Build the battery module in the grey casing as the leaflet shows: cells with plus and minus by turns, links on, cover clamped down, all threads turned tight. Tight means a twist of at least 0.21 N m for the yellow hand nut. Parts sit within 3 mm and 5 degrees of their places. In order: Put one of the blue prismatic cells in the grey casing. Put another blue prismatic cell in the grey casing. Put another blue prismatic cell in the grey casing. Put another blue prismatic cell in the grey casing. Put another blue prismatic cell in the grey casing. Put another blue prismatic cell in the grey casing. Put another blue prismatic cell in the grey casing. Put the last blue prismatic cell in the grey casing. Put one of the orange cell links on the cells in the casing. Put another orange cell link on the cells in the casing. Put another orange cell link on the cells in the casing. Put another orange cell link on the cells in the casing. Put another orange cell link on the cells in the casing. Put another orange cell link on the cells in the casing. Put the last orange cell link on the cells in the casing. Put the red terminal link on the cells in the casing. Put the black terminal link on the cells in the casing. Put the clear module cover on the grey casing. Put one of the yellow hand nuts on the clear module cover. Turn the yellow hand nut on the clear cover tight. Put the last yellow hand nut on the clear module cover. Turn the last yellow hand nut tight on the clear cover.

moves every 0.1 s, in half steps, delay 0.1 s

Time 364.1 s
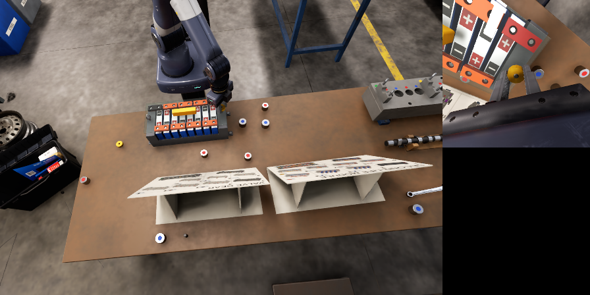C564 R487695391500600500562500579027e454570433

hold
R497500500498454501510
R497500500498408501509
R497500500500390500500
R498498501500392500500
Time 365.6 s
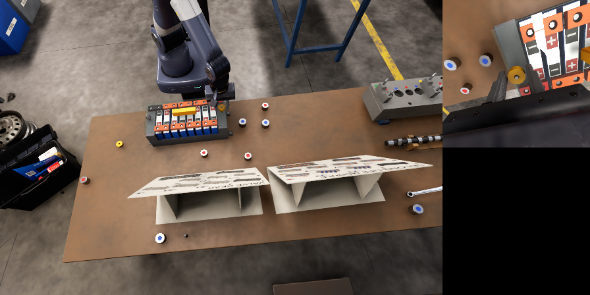C564 R487695391500600500401500483036e454570433

R498500501498392501500
R498500501498390501500
R497498500500392500500
R497498500500392500500
R498498501500392500500
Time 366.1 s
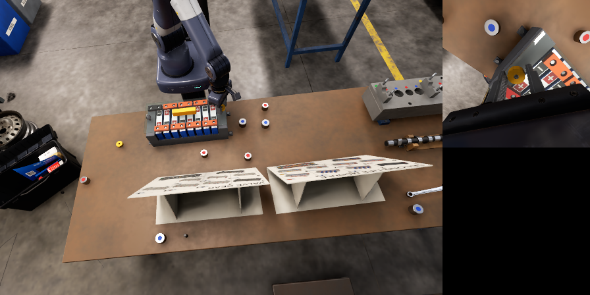C564 R487695391500600500464500407036e454570433

R498500501500392500500
R498500501500390500500
R497500500498390501500
R498498501498392501500
R498498501500392500500
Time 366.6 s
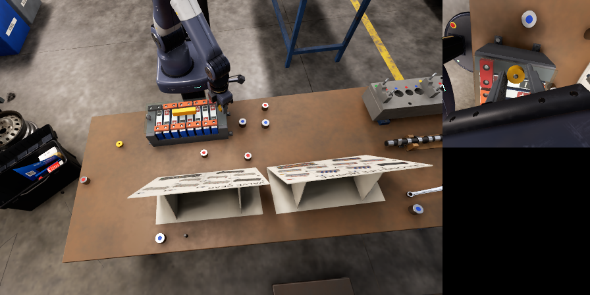C564 R487696391500600500553500415036e454570433

R498498501500390500500
R497500500500400500500
R497500500500438500500
R498500501500478500500
R498498501
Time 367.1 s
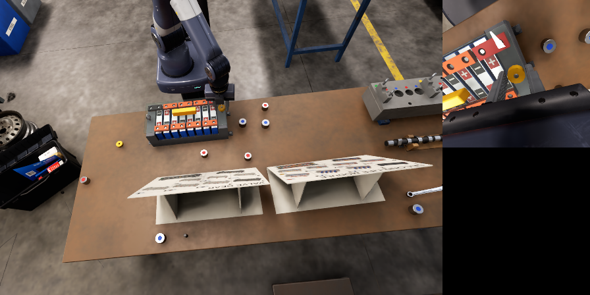C564 R487696391500600500600500498036e454570433

hold
hold
hold
R500500500500546500464
R498500501500592500500
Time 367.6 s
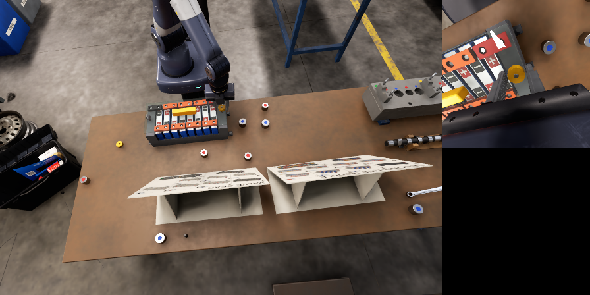C564 R487695391500600500600500500036e454570433

R498500501500608500500
R500498500499608498500
R500498500499610498500
R500498500499604498500
R500498500499580498500
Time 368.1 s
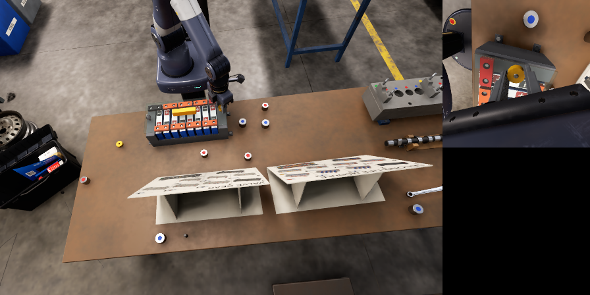C564 R487696391500600500557500418029e454570433

R500498500499552498500
R500498500499538498500
R500498500499536498500
R500498500499536498500
R500498500499540498500
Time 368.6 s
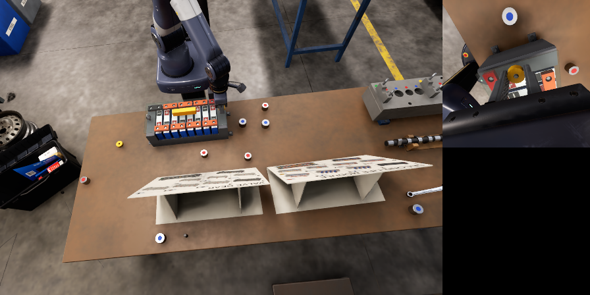C564 R487696391499600500503500400029e454570433

R500498500499566498500
R500498500499594498500
R500498500499606498500
R499498498499604498500
R499498498499578498500
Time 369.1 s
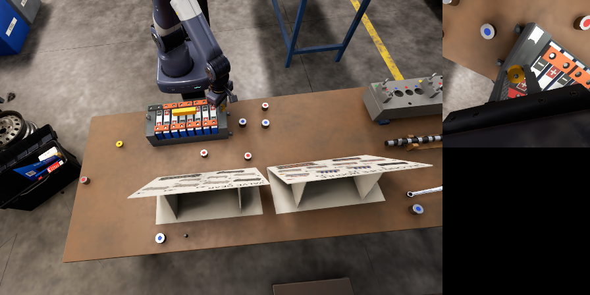C564 R487696391499600500440500420029e454570433

R499498498499550498500
R499498498499540498500
R499498498499536498500
R499498498499534498500
R499498498499540498500
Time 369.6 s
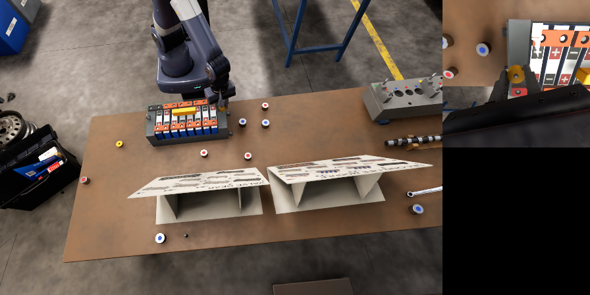C564 R487696392500600500406500465029e454570433

R499498498499566498500
R499500498499594498500
R499498498499606498500
R499498498499610498500
R499498498499608498500
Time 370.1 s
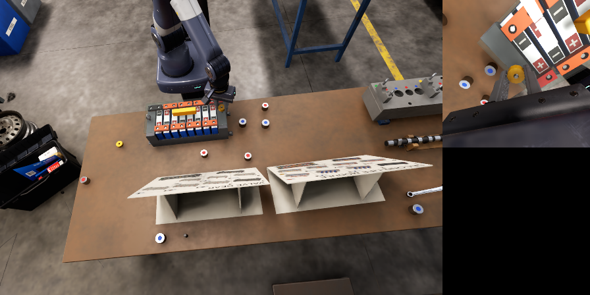C564 R487696392500600500409500541029e454570433

R499498498499604498500
R498500501500486500500
hold
hold
hold
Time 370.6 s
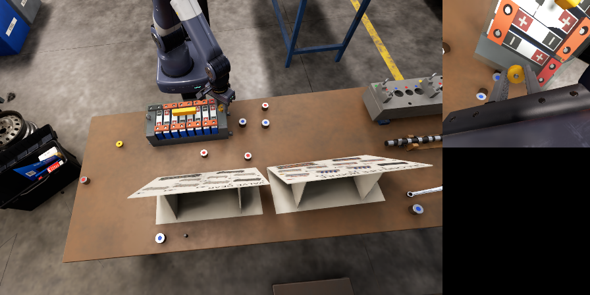C564 R487696391500600500421500562029e454570433

hold
R497500500500500500513
hold
hold
R498498501
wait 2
R497482500500498500506
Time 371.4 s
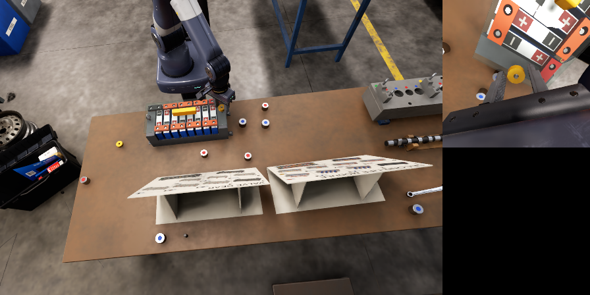C564 R487696391500600500421500562042e454570433

R493462500500496500500
R477442503500488500500
R458428502500478500500
R437428503500464500500
R420440504500452500500
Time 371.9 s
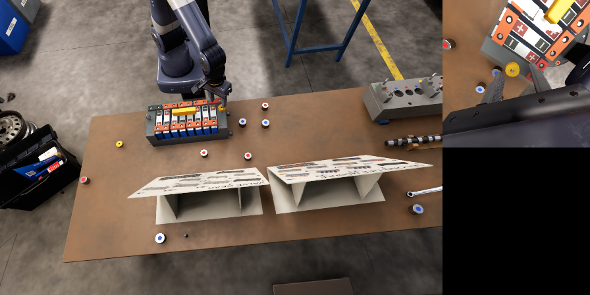C564 R482684391500600500416500554048e446567442

R407450504500446500500
R403460502501444502500
R402464500501442502500
R403466502501442502500
R400468501498440501500
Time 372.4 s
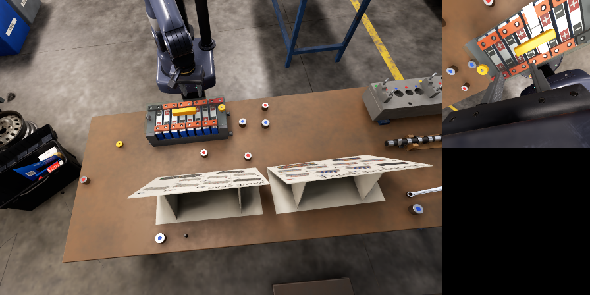C564 R458670392501600500400501506048e434563457

R398472498498438501500
R397482494500438503500
R397494491500438503500
R398510485500440503500
R399524480500440503500
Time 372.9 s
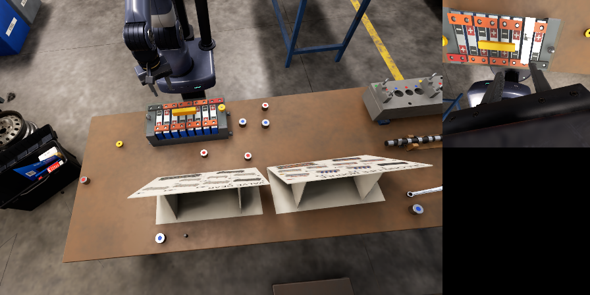C564 R431664391501600500413501450048e433564465

R405540472501442502500
R413552469501446502500
R417560468500450503500
R420564468498452501500
R422566467498452501500
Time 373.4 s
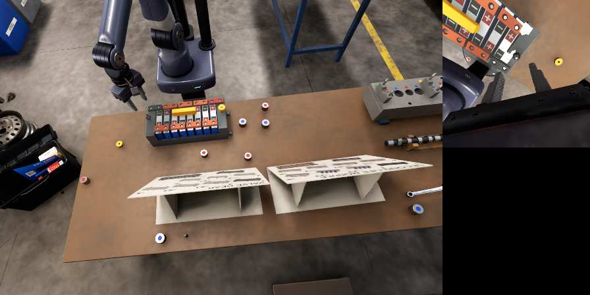C564 R406675384501600501450501413048e428565447

R422566467500452503500
R422566467500452503500
R422566467498452501500
R423566469498454501500
R426566469498456501500
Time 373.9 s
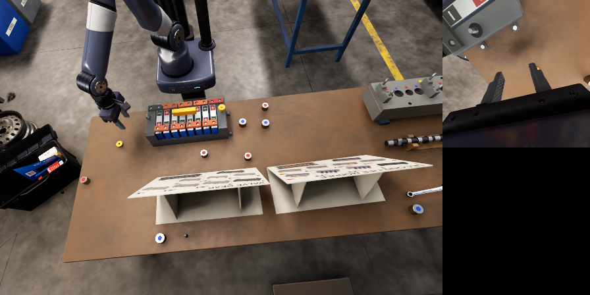C564 R385693375501600500494500400048e413573426

R430566471498458501500
R440564475500462503500
R461554485501474502500
R478542491500486500500
R492522496
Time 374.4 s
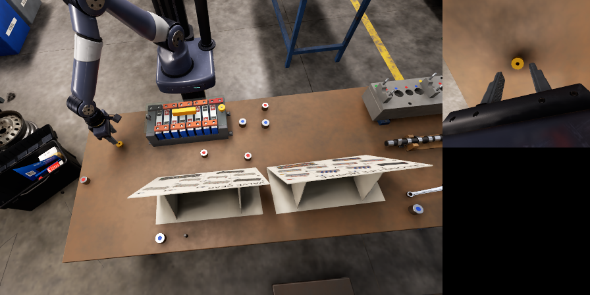C564 R368710368500600501530501405048e398585412

hold
hold
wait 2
R501498502
R502498503
hold
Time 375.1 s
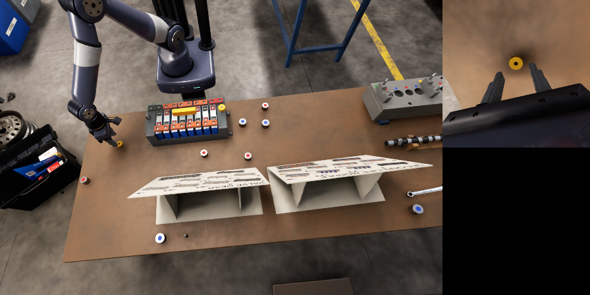C564 R367713368500600500532500405048e397587411

hold
hold
R500514500
R502530499
R503544500
R503548500498500501500
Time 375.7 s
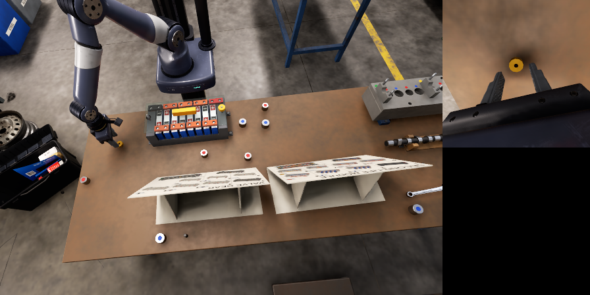C564 R367716368500600500532500405048e396589409

R501540502
R501526502
R500512500
hold
hold
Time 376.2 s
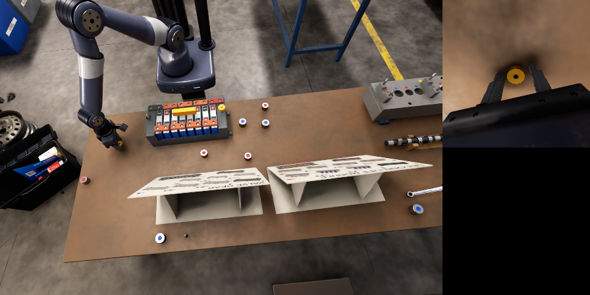C564 R367725368500600500532500405048e393595405

hold
R500500503500500500460
R500500503500500500460
R501498502500500500460
R501498502500500500462
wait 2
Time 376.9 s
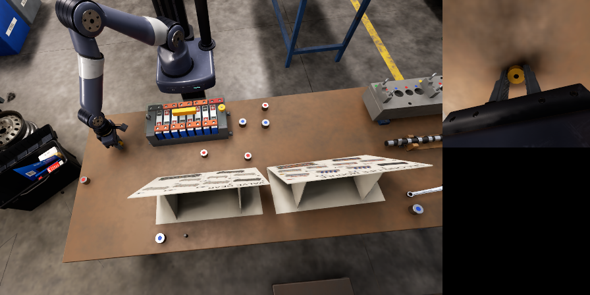C564 R367726368500600500532500405028e393595405

hold
hold
R500484500
R501464502
R502438503
R505418504
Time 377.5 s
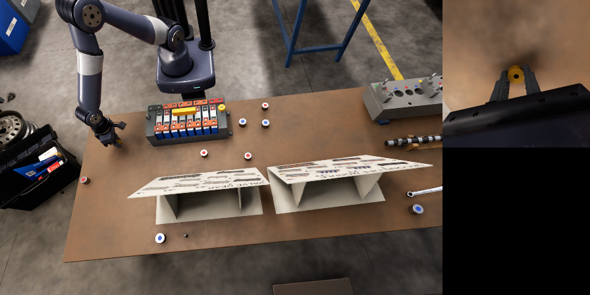C564 R367720368500600500532500405027e394592406

R519406508500498500500
R534402514500494500500
R549412521500490500500
R562426528502488499500
R577438534502486499500
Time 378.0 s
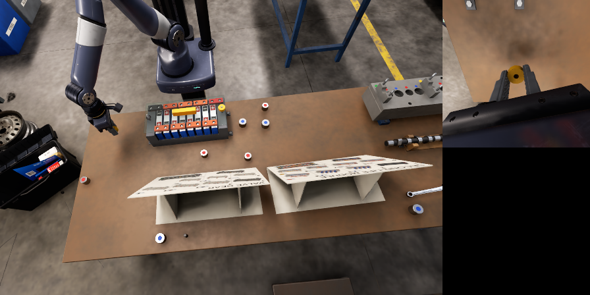C564 R376696371499600499537500407027e406577420

R585452535500486500500
R589462537500484500500
R590468539502482499500
R589472537500484497500
R584482534500486497500
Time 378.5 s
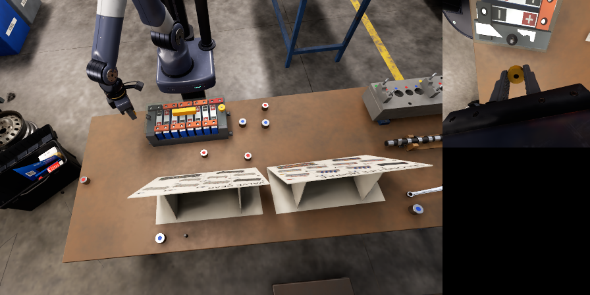C564 R397684380499600500549500413027e422567437

R560498525502490499500
R534512514500494500500
R515512506
hold
hold
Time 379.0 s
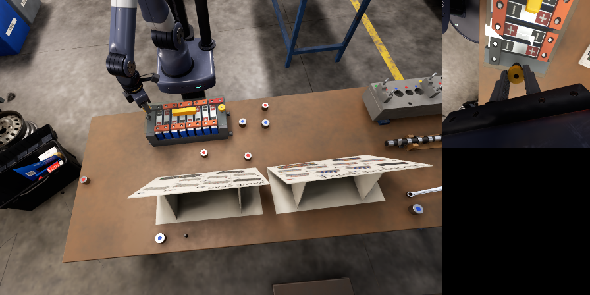C564 R411684386499600500556500417027e428565444

hold
R500500500500498500500
R497500500
R490508497
R485518494500500497500
R485524494
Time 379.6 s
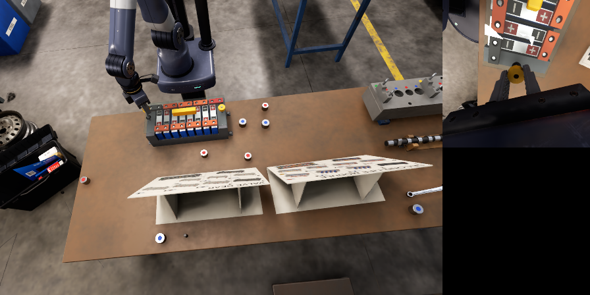C564 R410685386500600500557500418027e427565443

R489524496
R493514498
R497504500
hold
hold
hold
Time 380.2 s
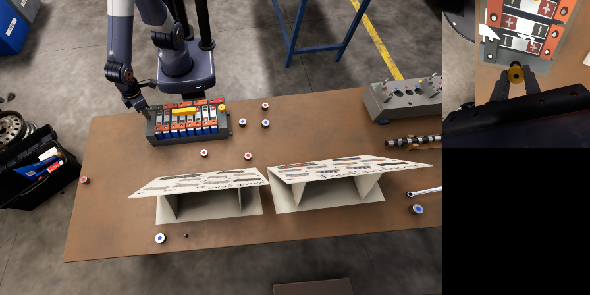C564 R408689385501600500557499418027e425567438

R500504500500498500500
R501508502
R500510503
R498510501
R500510500
R500510500
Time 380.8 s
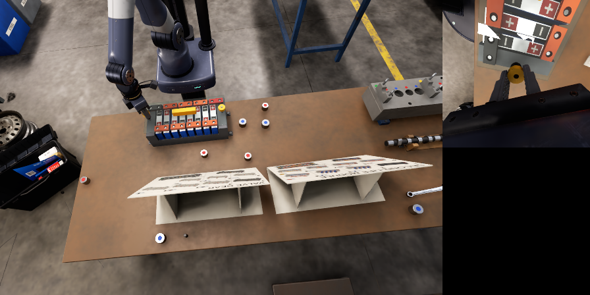C564 R408691385501600500558499418027e425567436

R500510500
R498510501
R498510501
R500510500
R500500500
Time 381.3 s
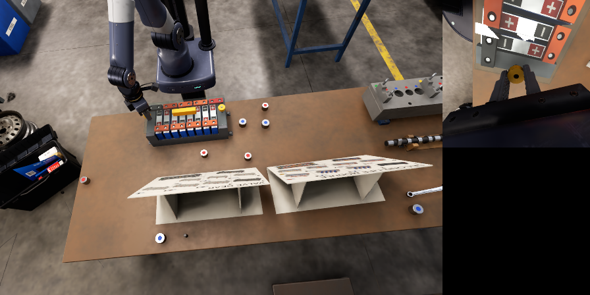C564 R408694385501600500558500418027e424568434

hold
hold
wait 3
R500500500500546500500
R500500500500594500500
R500500500502608499500
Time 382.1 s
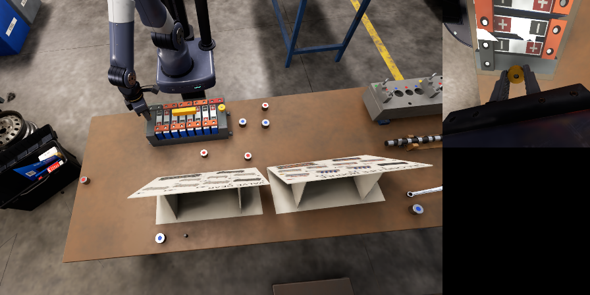C564 R408694385501600500546500411027e424568434

R500500500502610499500
R500500500502610499500
R500500500502608499500
R500500500502610499500
R500500500502608499500
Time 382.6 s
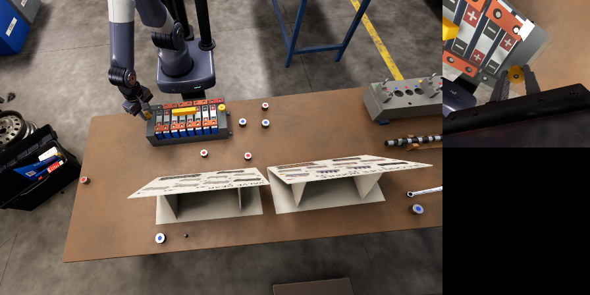C564 R408694385500600500438500421027e424568434

R500500500502610499500
R500500500502608499500
R500500500500610497500
R500500500500612497500
R500500500500608497500
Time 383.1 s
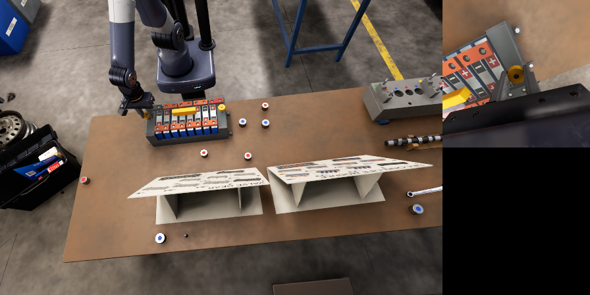C564 R408694385500600500400500504027e424568434

R500500500500608497500
R500500500500610497500
R500500500500610497500
R499500498499608498500
R499500498499610498500
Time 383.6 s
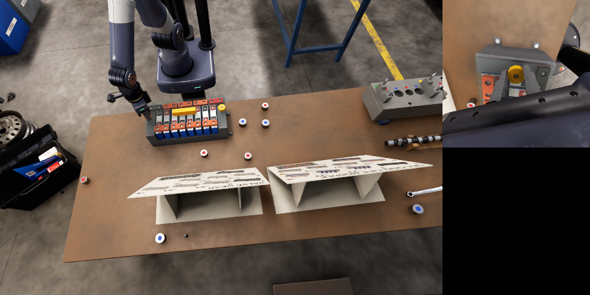C564 R408695385500600501462500592027e424568433

R499500498499610498500
R499500498499610498500
R500500500500610500500
R500500500500610500500
R500500500499612498500
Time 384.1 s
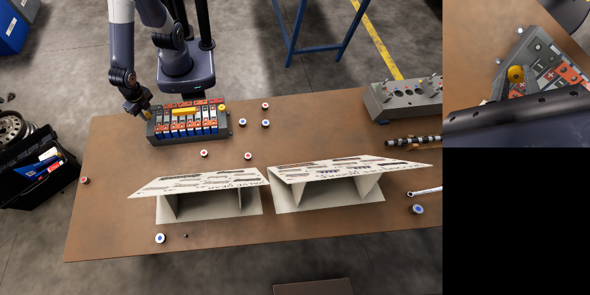C564 R408695385500600501560499580027e424568433

R500500500500610500500
R500500500500610500500
R500500500500604500500
R500500500500564500500
R500500500500522500500
